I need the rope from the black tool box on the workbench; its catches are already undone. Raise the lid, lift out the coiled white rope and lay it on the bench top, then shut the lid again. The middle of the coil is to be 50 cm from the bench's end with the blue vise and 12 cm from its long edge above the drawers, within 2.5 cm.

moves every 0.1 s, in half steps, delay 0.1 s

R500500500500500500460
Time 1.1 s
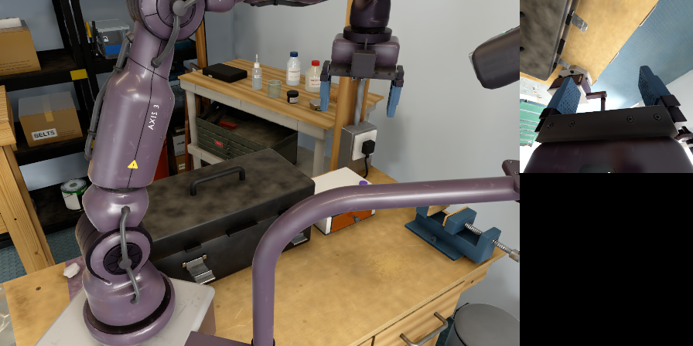C532 R540564401500600500597500475094e475517362

R492512500503504505460
R480530501511508514460
R471544500517512521460
R467552499518514525473
R463556500518514527500
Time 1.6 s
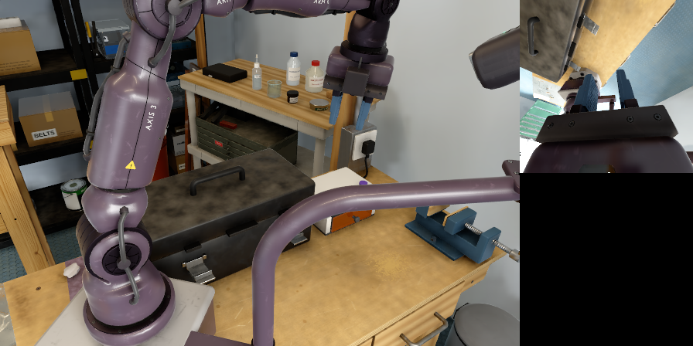C532 R535571401489599509594513470026e474517361

R463556500521516528500
R463556500521516528500
R465554500520516526500
R466554502520514526500
R465554500520514526500
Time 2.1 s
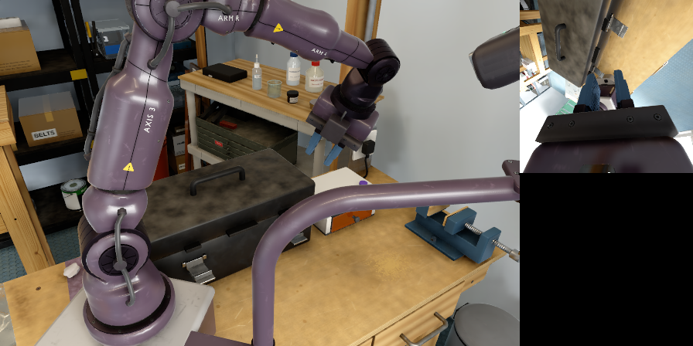C532 R525586401468590530582542462026e475517359

R463554500520514526500
R465554500520516526500e520508506
R465552500521516528500e527512510
R466552502521514528500e530516514
R466552502520514526500e536520514
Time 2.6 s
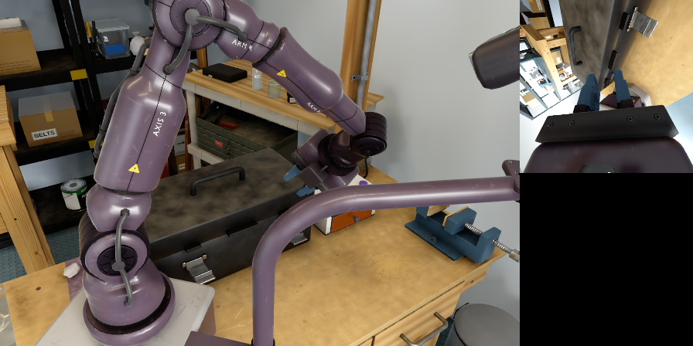C532 R516600401453572551563568462026e481519360

R465552500518514527500e540524513
R467552499518516527500e545530518
R469552499520516526500e551536517
R467552499520514526500e558544520
R469552499520514526500e560552521
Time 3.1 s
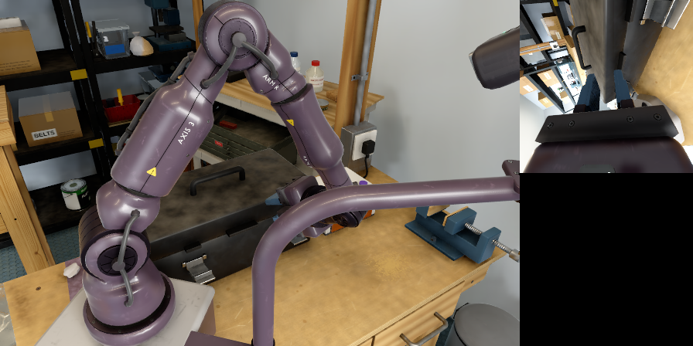C532 R507614401446548570538587470026e492526364

R467552501520514526500e559560525
R469550499518516527500e559568525
R473544498516514523500e553566517
R477538499515510519500e544562513
R485526499511508512500e529544510
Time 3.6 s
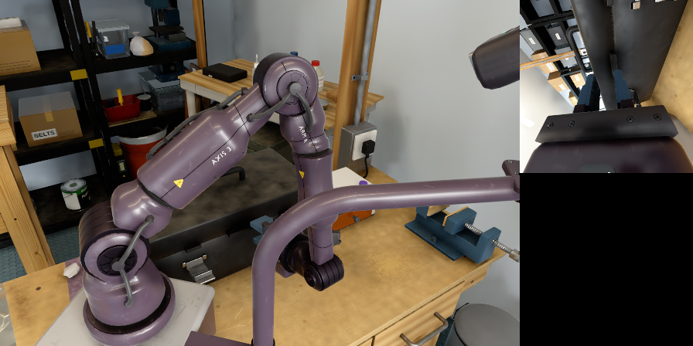C532 R499627400448522583513597482026e508542370

R494510499503504505500
hold
R500500500
hold
R495506513
R485512534
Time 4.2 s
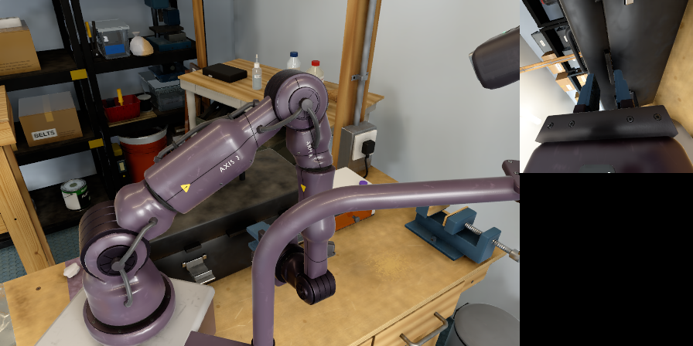C532 R498630400450518585509598485026e511548371

R479514544
R478512540
R484508528
R489504517
hold
